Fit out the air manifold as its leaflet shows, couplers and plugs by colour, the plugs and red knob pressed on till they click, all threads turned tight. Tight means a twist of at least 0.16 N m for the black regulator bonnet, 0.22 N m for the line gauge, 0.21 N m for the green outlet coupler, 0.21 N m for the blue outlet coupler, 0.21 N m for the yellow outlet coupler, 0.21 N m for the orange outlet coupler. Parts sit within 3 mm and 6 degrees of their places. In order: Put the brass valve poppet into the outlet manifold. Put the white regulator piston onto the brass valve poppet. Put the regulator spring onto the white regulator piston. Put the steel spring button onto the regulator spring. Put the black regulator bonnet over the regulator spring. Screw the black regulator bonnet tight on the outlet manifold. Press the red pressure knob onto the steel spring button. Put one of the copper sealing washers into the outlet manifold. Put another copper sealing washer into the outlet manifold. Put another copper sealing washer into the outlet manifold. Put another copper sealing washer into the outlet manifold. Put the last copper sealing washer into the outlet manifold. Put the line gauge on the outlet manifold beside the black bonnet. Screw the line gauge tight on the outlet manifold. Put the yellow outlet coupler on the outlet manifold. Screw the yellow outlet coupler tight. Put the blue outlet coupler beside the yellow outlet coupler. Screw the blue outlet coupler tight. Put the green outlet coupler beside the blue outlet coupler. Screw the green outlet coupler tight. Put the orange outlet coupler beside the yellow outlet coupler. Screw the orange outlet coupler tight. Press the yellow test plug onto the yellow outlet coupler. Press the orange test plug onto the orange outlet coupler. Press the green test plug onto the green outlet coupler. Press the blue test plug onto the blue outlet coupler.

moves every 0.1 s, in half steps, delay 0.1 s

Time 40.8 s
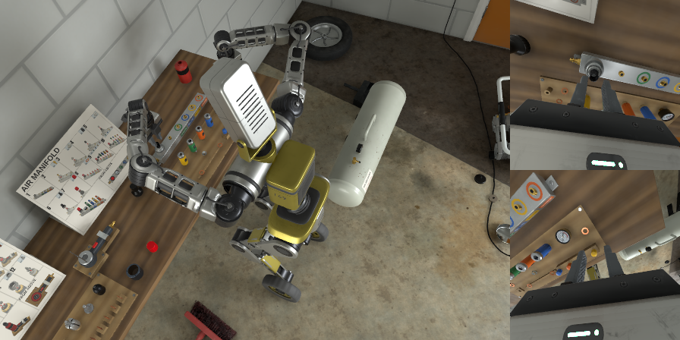C559 R441821548500600500573500568033e513774554 L368830484500600500546500589026e382765413

L597496493e507472490
L599510494e508478498
L599520494e510486507
L596532495e510494515
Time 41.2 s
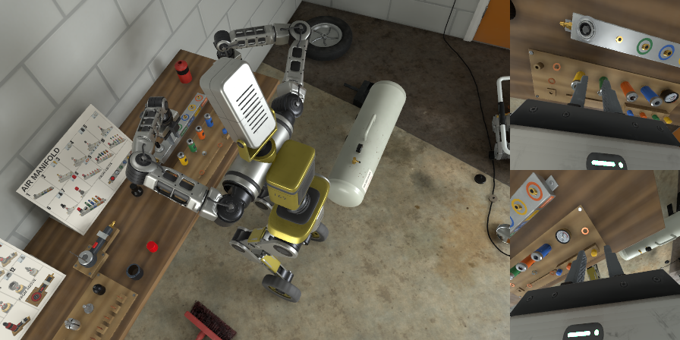C559 R441821548500600500573500568033e513774554 L389830482499600500546500589026e384760412

L589546496e509500521
L568560496e506512526
L548570496e504522527
L526560498
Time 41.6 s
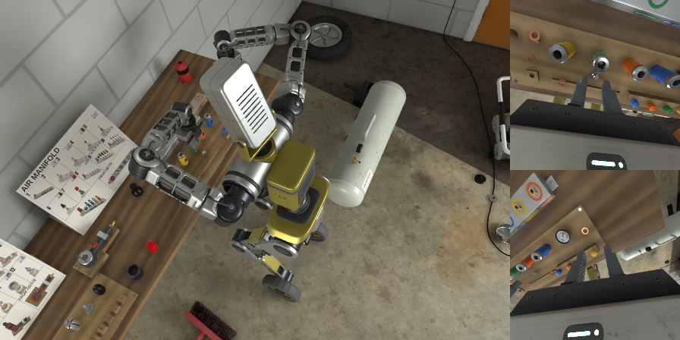C559 R441822548500600500573500568033e513774554 L406841481499600500546500589026e386762417

L509540500
L500522500
hold
hold
